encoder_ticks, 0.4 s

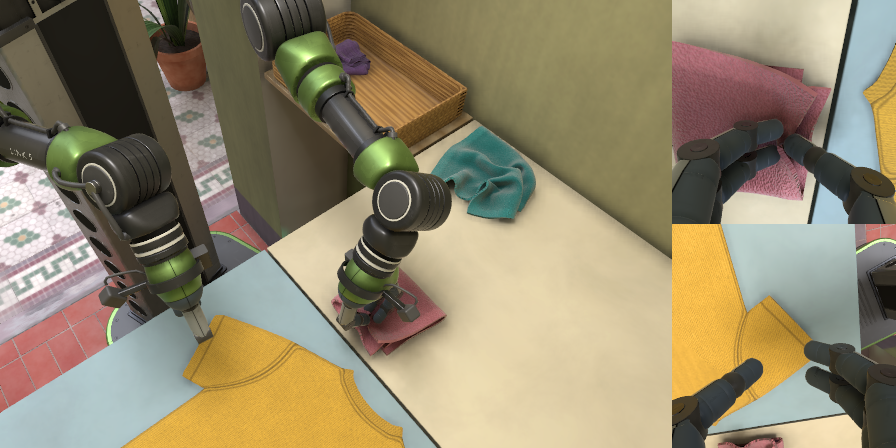R joints -7 -30 128 -23 -64 -144, 331 -228 113, 0 0 -100, -91 42 0, 33, tips 0 -26 145, 12 24 147, -12 24 146. L joints -27 20 65 36 -82 94, 511 -60 40, 2 7 -100, -32 -95 -7, 1, tips 0 9 143, 12 -9 145, -12 -9 145. Torso joints 746. Base. Camera 683 -412 776, -33 51 -79, 84 54 0
1966,1702,3506,1791,1320,408,33,0,-26,145,12,24,147,-12,24,146,1741,2278,2793,2458,1119,3121,1,0,9,143,12,-9,145,-12,-9,145,746,0,0,2048

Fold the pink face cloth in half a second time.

1966,1702,3506,1791,1320,408,33,0,-25,145,12,24,146,-12,24,146,1741,2278,2793,2458,1119,3121,47,0,33,145,12,-31,147,-12,-31,146,746,0,0,2048
